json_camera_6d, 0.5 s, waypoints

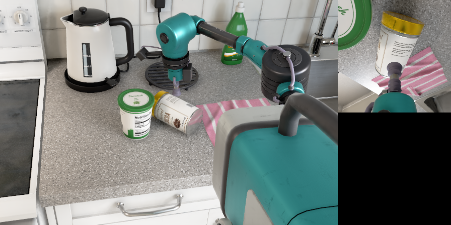R 20 -51 1027, 4 75 66, 16 -66 74, 40. Camera 685, 5 -80 -60
{"arm": {"position": [0.020, -0.051, 1.027], "rotation": [-0.987, -0.070, 0.145, 0.155, -0.659, 0.736], "gripper": 0.040}}

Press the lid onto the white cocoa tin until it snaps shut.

{"arm": {"position": [0.008, -0.063, 1.035], "rotation": [-0.992, -0.067, 0.111, 0.130, -0.568, 0.813], "gripper": 0.040}}
